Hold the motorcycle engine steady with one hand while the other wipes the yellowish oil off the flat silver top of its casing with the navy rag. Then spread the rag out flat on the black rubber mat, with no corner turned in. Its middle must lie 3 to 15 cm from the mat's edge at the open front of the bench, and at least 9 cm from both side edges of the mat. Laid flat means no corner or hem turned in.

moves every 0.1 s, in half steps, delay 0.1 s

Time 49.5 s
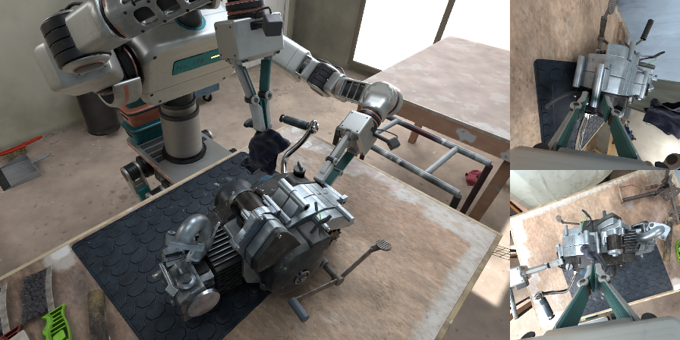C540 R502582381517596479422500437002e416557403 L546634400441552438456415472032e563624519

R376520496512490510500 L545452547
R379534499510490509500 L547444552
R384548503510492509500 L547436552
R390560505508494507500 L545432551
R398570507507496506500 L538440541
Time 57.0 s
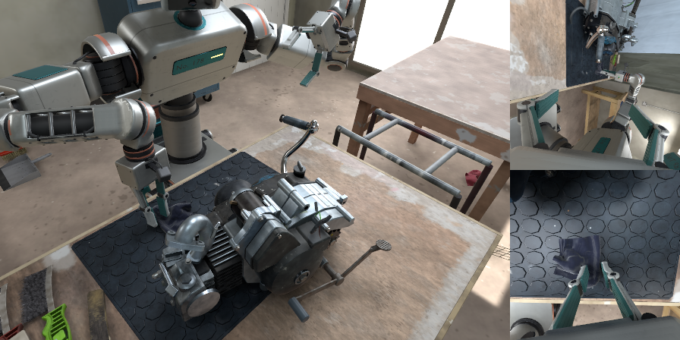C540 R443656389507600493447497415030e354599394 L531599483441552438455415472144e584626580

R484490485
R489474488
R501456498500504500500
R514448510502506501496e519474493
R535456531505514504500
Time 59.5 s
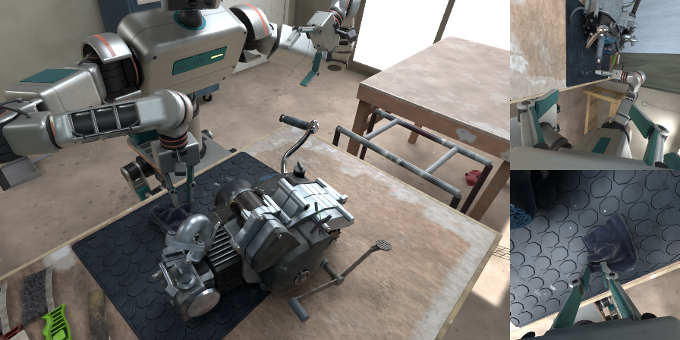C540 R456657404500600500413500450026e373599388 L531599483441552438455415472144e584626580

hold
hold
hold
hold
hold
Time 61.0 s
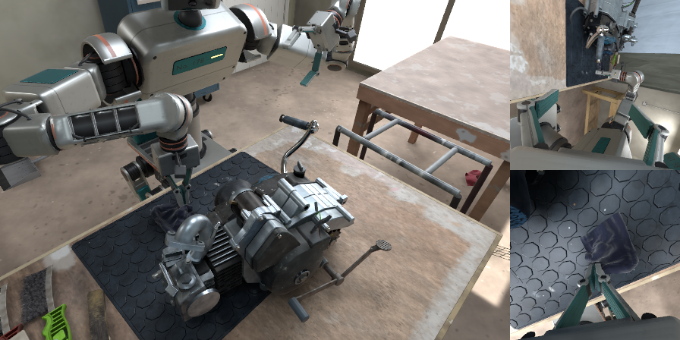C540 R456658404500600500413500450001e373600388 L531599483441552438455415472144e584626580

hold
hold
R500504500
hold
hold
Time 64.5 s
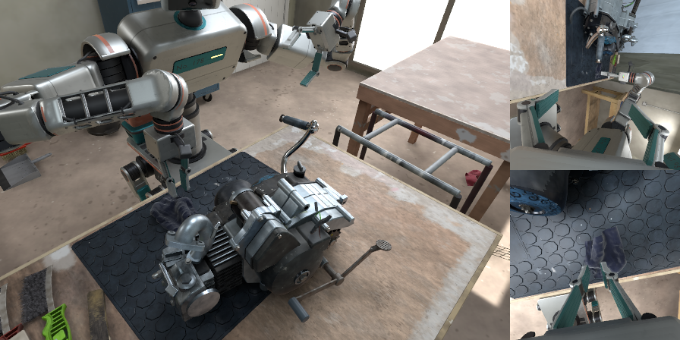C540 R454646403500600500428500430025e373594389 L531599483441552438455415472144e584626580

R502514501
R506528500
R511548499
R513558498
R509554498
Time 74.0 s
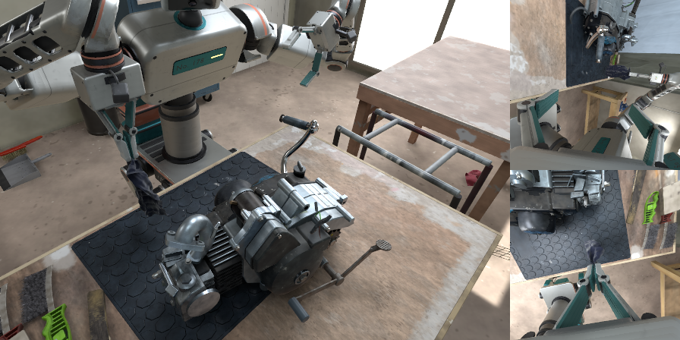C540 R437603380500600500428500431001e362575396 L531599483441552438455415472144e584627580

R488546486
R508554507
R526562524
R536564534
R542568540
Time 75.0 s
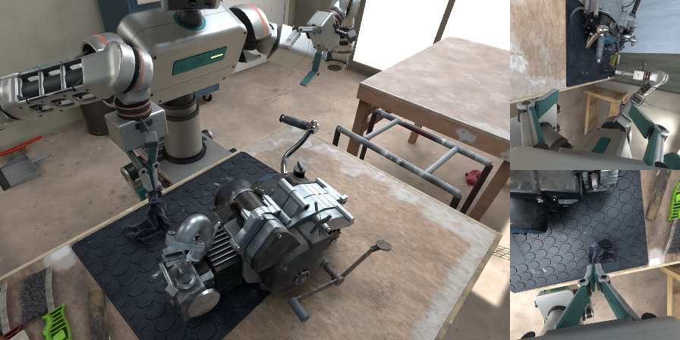C540 R445629388499600499428499431001e365588392 L531599483441552438455415472144e584626580

R554568551
R554566551
R553562553
R554560551
R552554551
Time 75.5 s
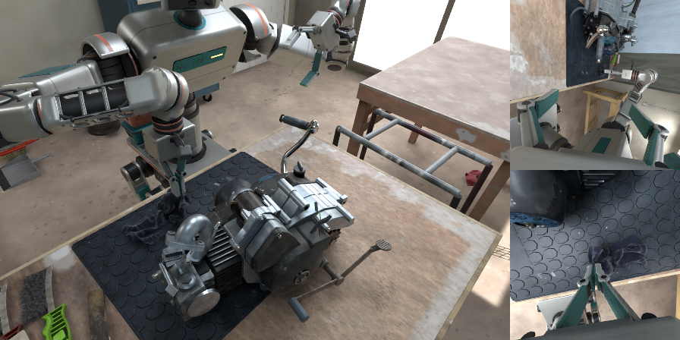C540 R457644399499600500428499431001e375593388 L531599483441552438455415472144e584626580

R550548548
R550542548
R549536546
R540528539
R529520529
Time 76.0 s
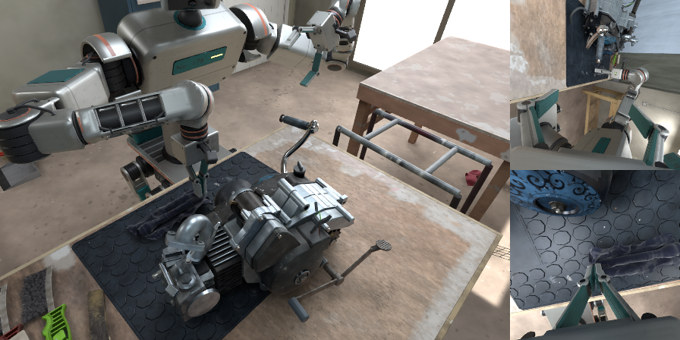C540 R468654410500600500428499431001e388598386 L531599483441552438455415472144e584626580

R516512517
hold
hold
R500500500
hold
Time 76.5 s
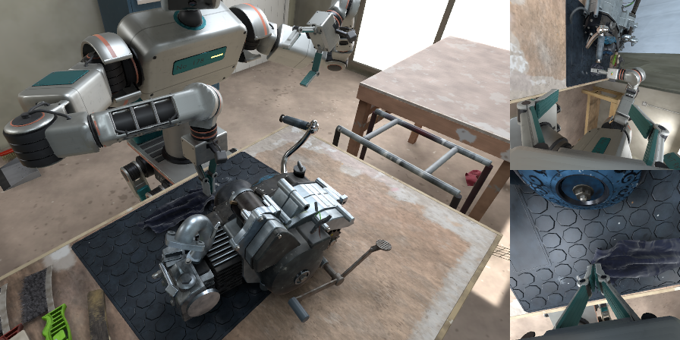C540 R472657414500600500428500431001e393600386 L531599483441552438455415472144e584626580

hold
R500500500500500500522
hold
hold
hold
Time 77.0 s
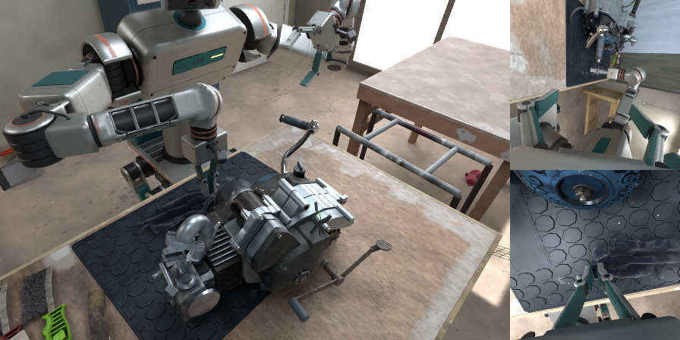C540 R472657414500600500428500431022e392600386 L531599483441552438455415472144e584626580

R502500501
R510502509
R518502516
R523496521
R519484520
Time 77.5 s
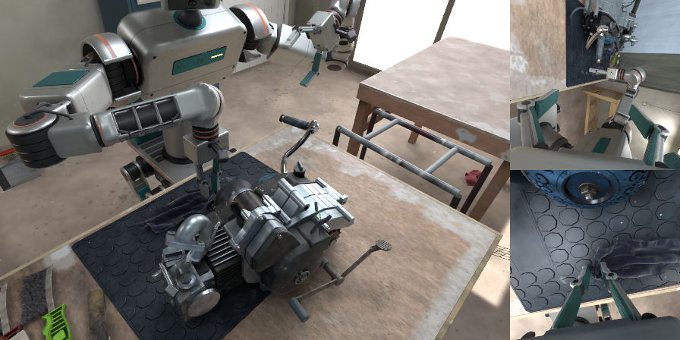C540 R473657415500600500428500431024e394600386 L531599483441552438455415472144e584626580

R509458511500502500500
R500440500500506500500
R487440488500518500500
R479456481502532501500
R474476476502542501500
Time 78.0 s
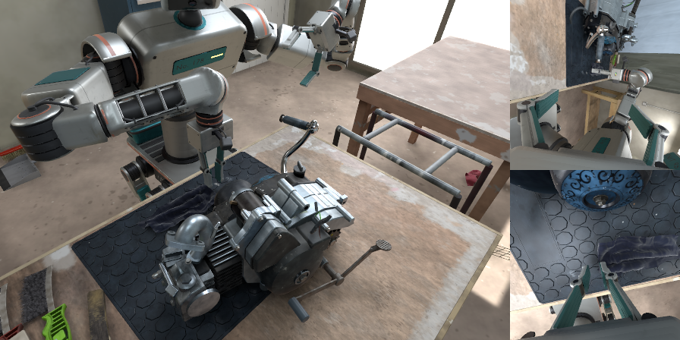C540 R475649417500600500425500434024e397595386 L531599483441552438455415472144e584626580

R473488473500546500500
R472496475500546500500
R472496475500546500500
R472498475500546500500
R472498475500546500500
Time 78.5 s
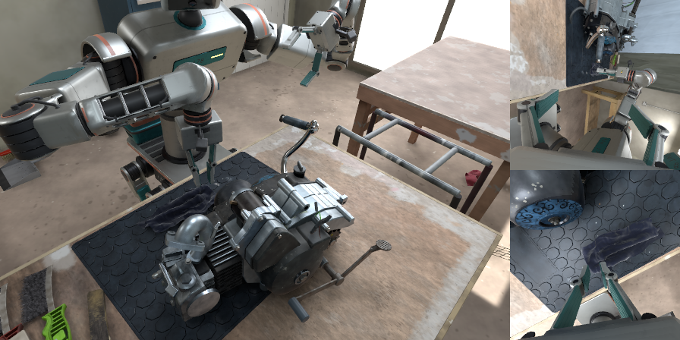C540 R469645411500600500407501462024e389596386 L531599483441552438455415472144e584626580

R472498475499546502500
R474496474499546502500
R474496474500546500500
R472496475500546500500
R472498475500546500500
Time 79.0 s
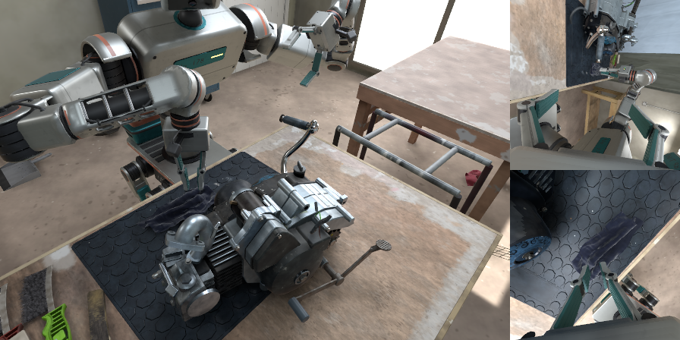C540 R463645406500600500400500497024e382597387 L531599483441552438455415472144e584626580

R472498475500546500500
R472498475500546500500
R472496475499546502500
R472496475499546502500
R474496476499546502500
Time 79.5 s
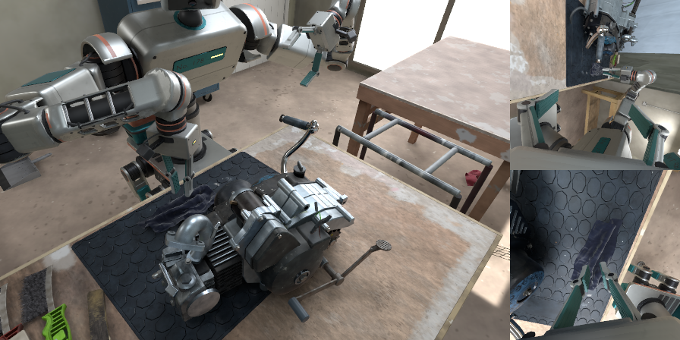C540 R456644400501600500405500532024e375599388 L531599483441552438455415472144e584626580

R472498475500546500500
R474498476500546500500
R475498478500540500500
R480498482500532500500
R489498488500520500500
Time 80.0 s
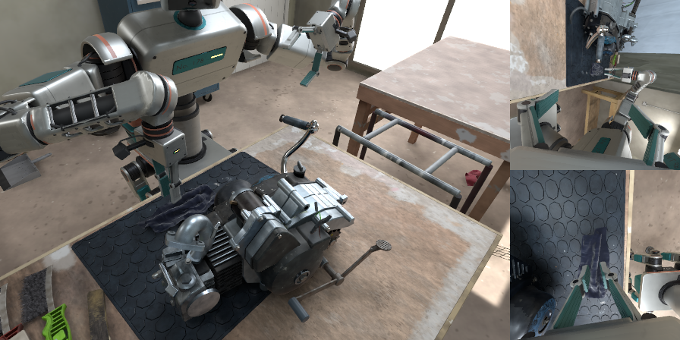C540 R451643395500600500422500563024e369600389 L531599483441552438455415472144e584626580

hold
hold
hold
R491508495500500500508
R481516488
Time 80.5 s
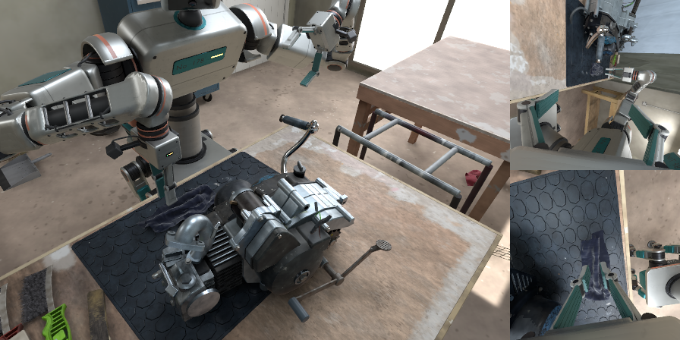C540 R449643393500600500428500569024e368600389 L531599483441552438455415472144e584626580

R461532476499500502500
R448544466
R451554469
R463556477
R481552488
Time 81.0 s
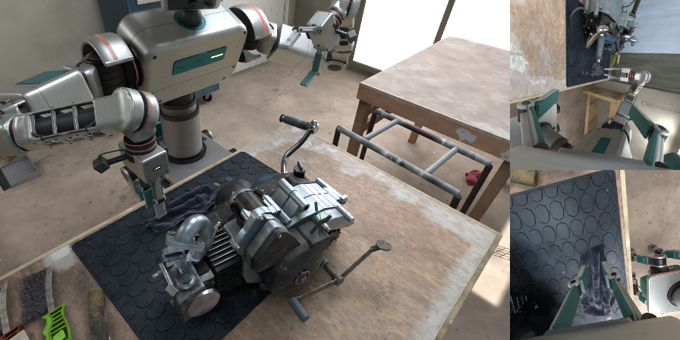C540 R441650388500600500428500569032e359603392 L531599483441552438455415472144e584626580

R493542494498500499540
R501528496498500499540
R506514493500500500540
R509508490500500500540
R512510489500500500535
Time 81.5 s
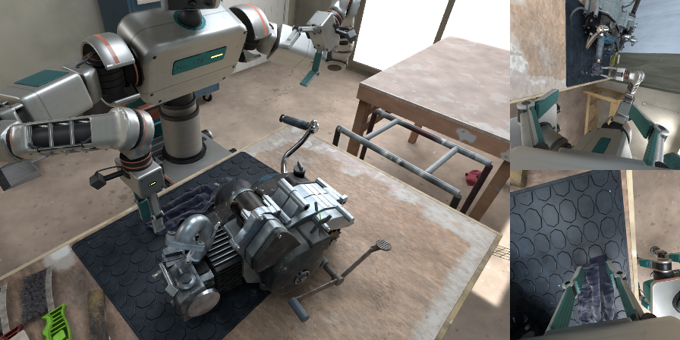C540 R439658386500600500428500569061e356606393 L531599484441552438455415472144e584626580

R512508489
R509502492
R506492495
R502482499
R505466504
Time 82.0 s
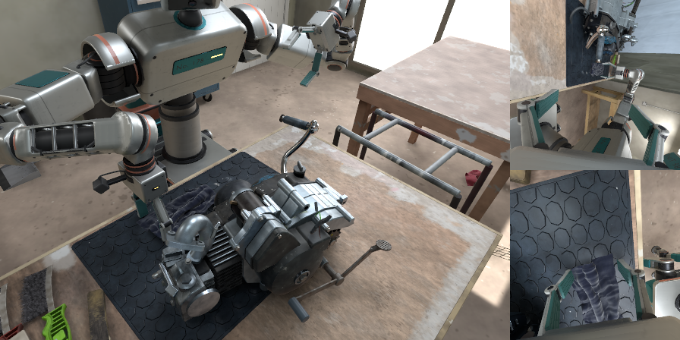C540 R441659384500600500428500569096e358606392 L531599483441552438455415472144e584626580

R511454512500500500460e516476494
R526452526500500500460
R538456541500500500460
R547462552500500500466
R549466552
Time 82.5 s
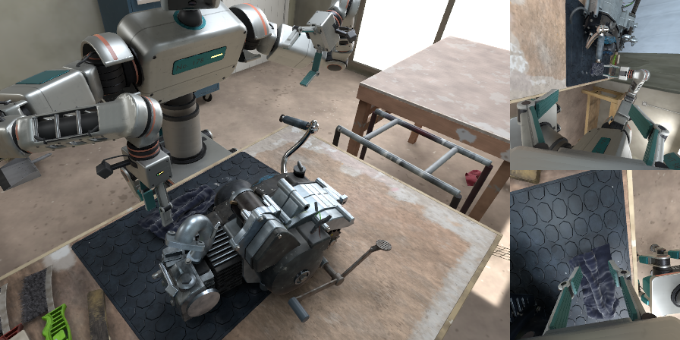C540 R445650388500600499428500570056e363602391 L531599483441552438455415472144e584626580

R539472543
R527480529502500501500
R512490516
hold
hold
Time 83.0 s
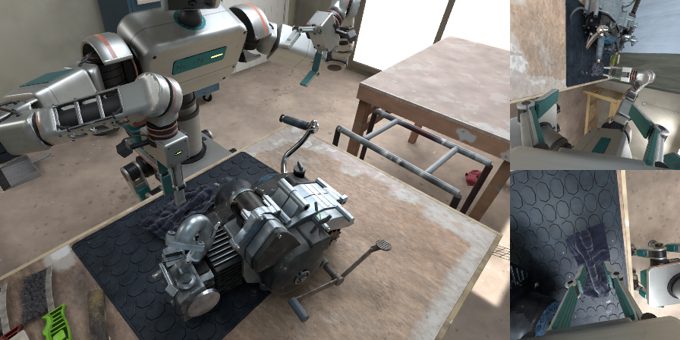C540 R453645396500600500428500569040e372600388 L531599483441552438455415472144e584626580

hold
R504508501500500500514
R508518502
R511534505
R514546508
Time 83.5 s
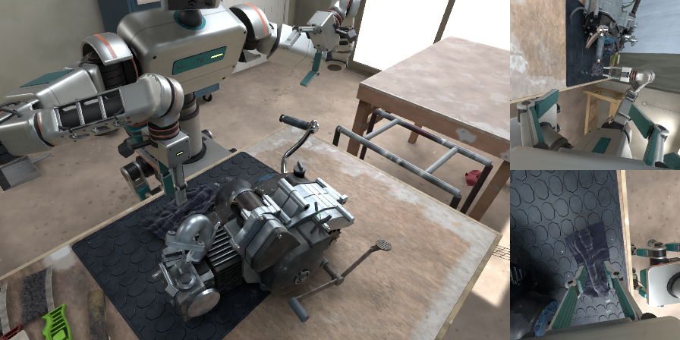C540 R453646397500600500428500569041e372601388 L531599483441552438455415472144e584626580

R512552508
R507552504
R502544501
R500532500501500498540
R500520500501500498540
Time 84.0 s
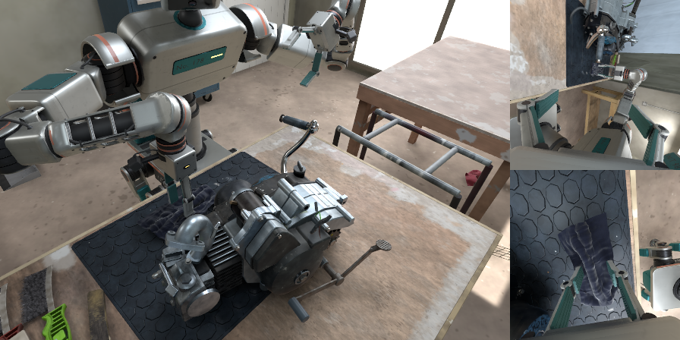C540 R455656398499600500428500569054e373606388 L531599483441552438455415472144e584626580

R502510499500500500540
R502508499500500500540
R502510499500500500530
hold
hold
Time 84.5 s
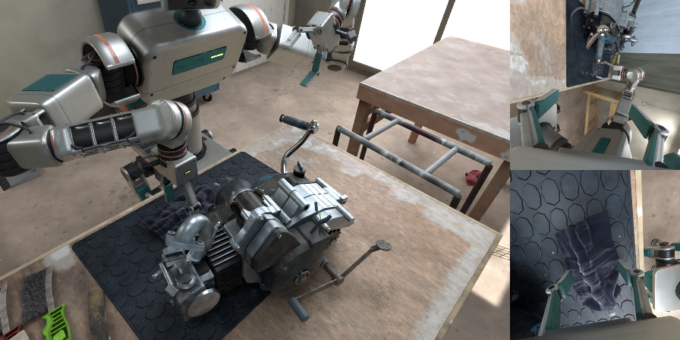C540 R456659398500600500428500569094e373608388 L531599483441552438455415472144e584626580

R500492500
R501480498
R495468494
R488462486500500500490
R470470466500500500470
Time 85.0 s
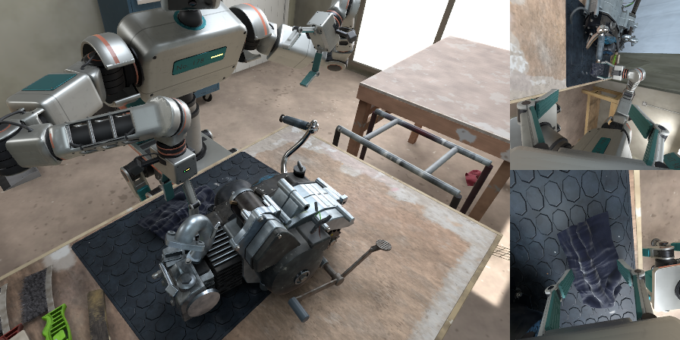C540 R456657397500600500428500569096e373607388 L531599483441552438455415472144e584626580

R457482448
R447492438
R447498438
R460510453
R474526469
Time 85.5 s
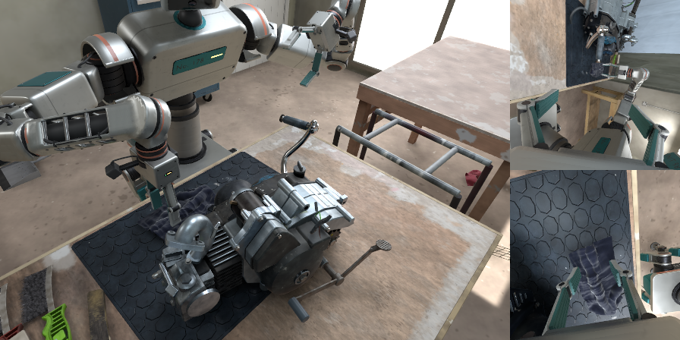C540 R447652387500600500428500569066e364604390 L531599483441552438455415472144e584626580

R488536486
R495534494499500502528
R498524499
R500514500498500499500
hold
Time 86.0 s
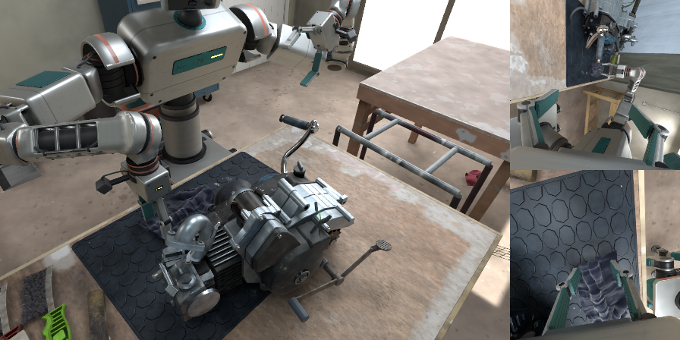C540 R443658383500600500428499569071e361606391 L531599483441552438455415472144e584626580

R500506500
hold
R500504500
hold
hold
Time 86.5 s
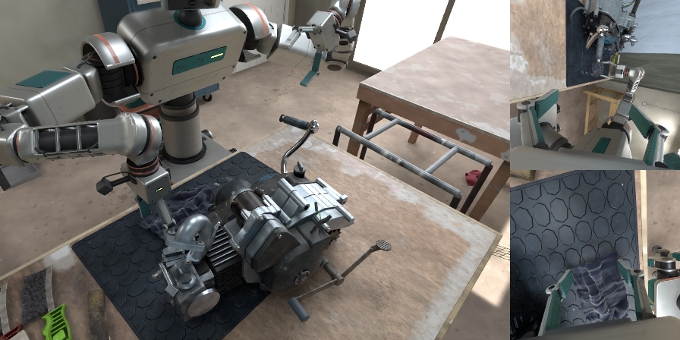C540 R443659383500600500428500569094e360606392 L531599483441552438455415472144e584626580

R493504494
R489504488
R479504479
R473504473
R470504468500500500500
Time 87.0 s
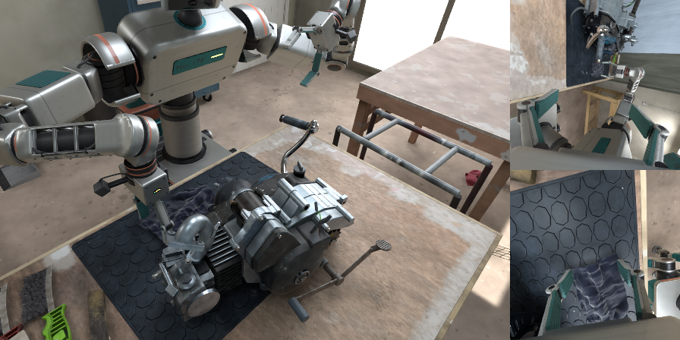C540 R442659382500600500428500569094e359606392 L531599484441552438455415472144e584626580

R468504467
R473504471
R478504477
hold
hold
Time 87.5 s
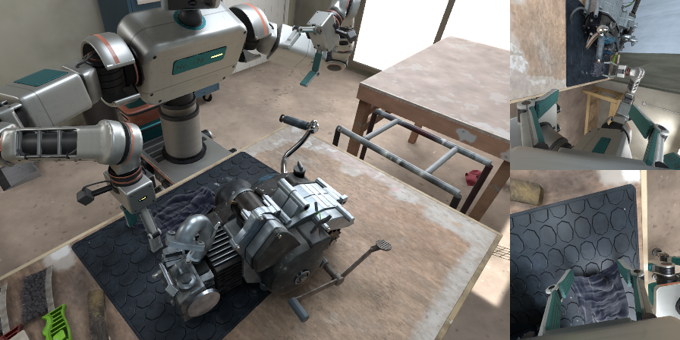C540 R436659376500600500428500569094e354606394 L531599484441552438455415472144e584626580

R497504497
hold
hold
R499492498
R500478500
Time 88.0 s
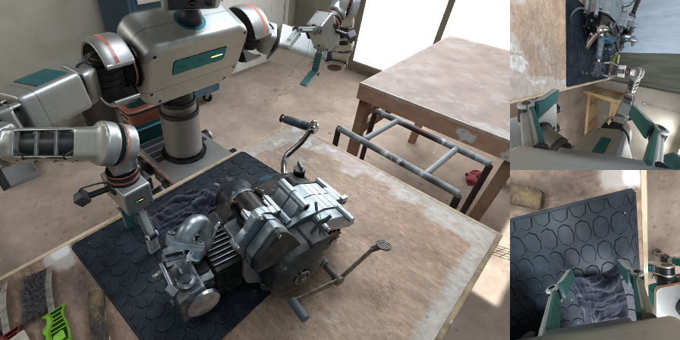C540 R435659375500600500428500570094e354606394 L531599483441552438455415472144e584626580

R503456503
R509444511499500502460
R516452515499500502460
R521474521501500502460
R518506522502500501460
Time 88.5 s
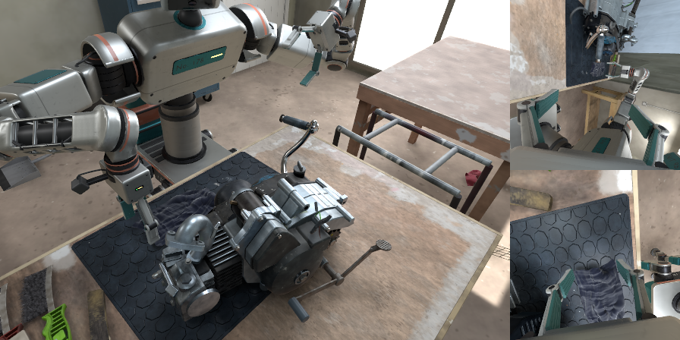C540 R437651376500600500428500569088e356603393 L531599483441552438455415472144e584626580

R515530519500500500462
R507540511e500508500
R503536505
R502522501
R500510500
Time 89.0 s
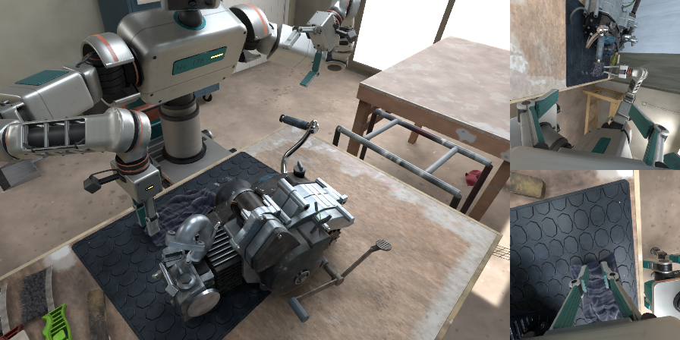C540 R440655380499600500428499570028e358604393 L531599483441552438455415472144e584626580

R500504500
hold
hold
R500500500500500500472
hold
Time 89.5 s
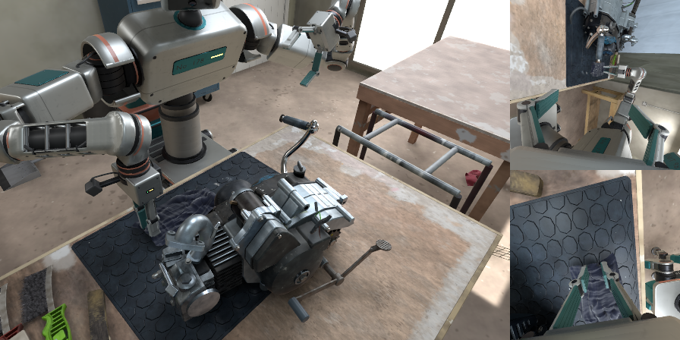C540 R440657380500600500428500570028e358605393 L531599483441552438455415472144e584626580

hold
hold
hold
hold
hold
